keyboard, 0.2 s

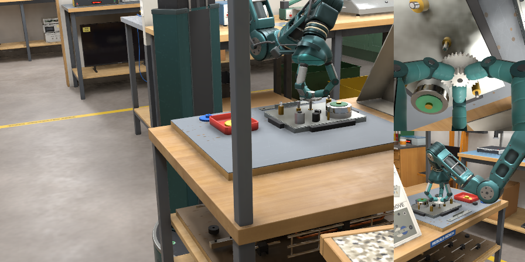R 278 346 1292, -1 100 0, 65 0 76, 15, tips 0 -15 136, 14 8 136, -13 8 136. Base. Camera 411, -2 31 95, 100 5 0

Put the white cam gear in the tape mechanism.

> f3 x14
